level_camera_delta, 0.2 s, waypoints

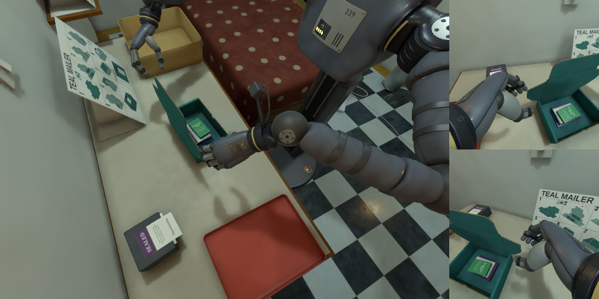R -233 490 583, 36 78 -51, -82 1 -57, 39, tips 16 21 124, 21 74 125, 4 75 125, -13 76 121, -27 78 110. L -12 493 285, -33 81 49, 83 -1 56, 40, tips 15 -21 124, 21 -75 125, 4 -77 126, -13 -75 122, -27 -78 109. Camera 1513, 3 88 48, 100 -3 0

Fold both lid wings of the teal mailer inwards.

R486498489495500497501t499499500i500499500m500500500r500499500l500501500 L474494486508500506498t500501500i500502500m500501500r500501500l500501500
